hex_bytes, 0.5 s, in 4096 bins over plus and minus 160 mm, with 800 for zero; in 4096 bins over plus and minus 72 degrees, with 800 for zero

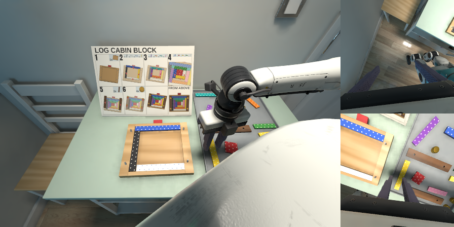R 146 454 263, 0 100 0, 97 0 25, 34. L -439 219 -149, 0 100 0, 82 0 57, 128. Base. Head -34 48. Camera 526, 0 74 67, 100 0 0

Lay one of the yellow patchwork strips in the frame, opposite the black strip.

8208D79627F77FC93DBB5800800800800800800000800800800800800
